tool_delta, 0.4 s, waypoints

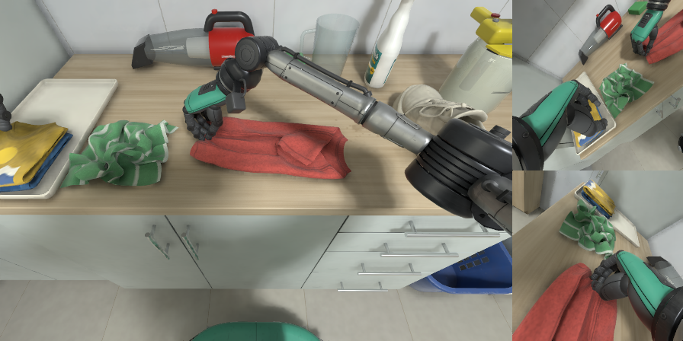R -112 392 399, -5 100 2, -99 -5 14, 0, tips 16 43 122, 22 57 125, 4 54 123, -12 51 122, -28 54 109. L -363 234 241, 0 100 -1, -15 -1 -99, 17, tips 15 -24 124, 15 -69 125, 6 -43 74, -10 -40 66, -21 -39 59. Base. Head 0 46. Camera 1294, 0 80 61, 100 0 0

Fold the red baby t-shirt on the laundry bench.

R500502503500500500503t499492502i499502500m500505502r500508500l500507500 L500500500500500500499t500500500i500500500m500500500r500500500l500500500 B500500500
